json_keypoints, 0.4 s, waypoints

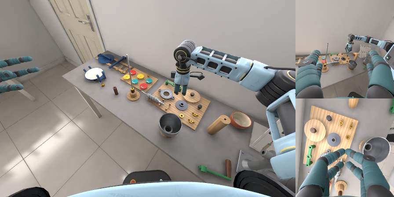R 501 -205 996, -7 -15 -99, -91 42 0, 0, tips 19 -6 131, 19 8 131, -19 11 131, -19 -10 131. L 412 348 1231, 34 -94 -7, -90 -34 26, 112, tips 19 66 131, 19 -66 131, -19 -66 131, -19 66 131. Base. Camera 128 -4 1442, 61 -4 -79, -7 -100 0
{"right": {"points": [510.0, -187.2, 1114.6, 510.4, -209.5, 996.3, 492.2, -201.2, 996.4], "thumb": [18.8, -6.1, 131.3], "index": [18.6, 8.3, 131.0], "middle": [-18.6, 10.7, 131.1], "ring": [-18.6, -9.9, 131.2]}, "left": {"points": [371.9, 460.7, 1239.0, 353.0, 325.4, 1247.7, 471.9, 370.8, 1213.6], "thumb": [18.5, 66.1, 131.0], "index": [18.6, -66.1, 131.0], "middle": [-18.6, -66.1, 131.0], "ring": [-18.6, 66.2, 131.0]}, "base": [0.0, 0.0, 0.000]}

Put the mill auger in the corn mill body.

{"right": {"points": [508.5, -189.5, 1114.2, 509.4, -211.5, 995.8, 491.3, -203.1, 995.8], "thumb": [18.8, -0.8, 129.5], "index": [18.6, 1.6, 128.7], "middle": [-18.6, 3.2, 129.1], "ring": [-18.6, -1.9, 129.2]}, "left": {"points": [370.4, 458.4, 1240.2, 351.6, 323.0, 1248.6, 470.5, 368.5, 1214.7]}, "base": [33.2, 36.4, 0.000]}
